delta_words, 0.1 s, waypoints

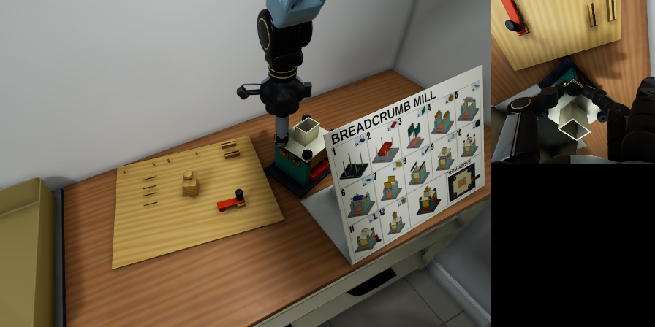R 53 506 558, 0 100 6, 6 -5 100, 30, tips 0 -27 175, 30 122 160, 0 25 178, -30 125 157. Base. Camera 653, -6 74 67, 100 8 0

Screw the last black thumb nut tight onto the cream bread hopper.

R right 1 open 1t500500500i500504496m500500500r500499500 B500500500
